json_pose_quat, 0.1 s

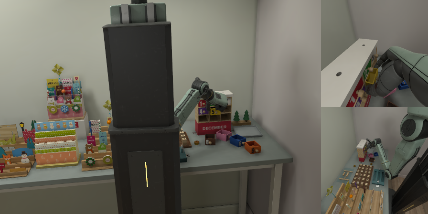R 470 -360 169, 59 7 -81, 11 -99 -1, 40, tips 19 16 149, 19 95 150, 8 54 77, -14 51 68. Base. Camera -1219 -98 781, 94 3 -33, 1 -100 -5
{"arm": {"position": [0.470, -0.360, 0.169], "rotation": [0.021, -0.949, -0.051, -0.311], "gripper": 0.040, "thumb": [0.019, 0.016, 0.149], "index": [0.019, 0.095, 0.150], "middle": [0.008, 0.054, 0.077], "ring": [-0.014, 0.051, 0.068]}, "base": [0.000, 0.000, 0.000]}

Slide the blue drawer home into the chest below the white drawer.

{"arm": {"gripper": 0.044, "thumb": [0.019, 0.014, 0.149], "index": [0.019, 0.099, 0.150], "middle": [0.008, 0.054, 0.083], "ring": [-0.014, 0.049, 0.077]}}
